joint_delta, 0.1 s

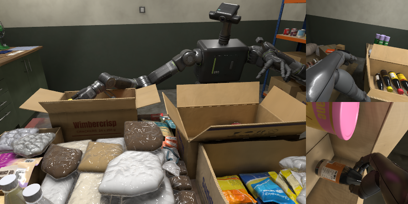R joints 16 59 43 70 26 -46 -57, 386 -885 137, -7 -88 -48, 100 -9 2, 33, tips 15 22 124, 24 72 125, 6 68 125, -10 43 56, -22 42 51. L joints 84 36 -51 142 29 -101 114, 483 64 281, 51 -59 -63, -85 -45 -27, 96, tips 15 12 123, 21 -106 124, 4 -106 125, -13 -107 122, -28 -104 102. Torso joints 147. Camera 1316 -562 577, -90 8 -42, 10 99 -2

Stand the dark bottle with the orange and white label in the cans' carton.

R500493493489501510498485t502531490i498485496m500485494r500500500l500500500 L504495499497500496499500 T499
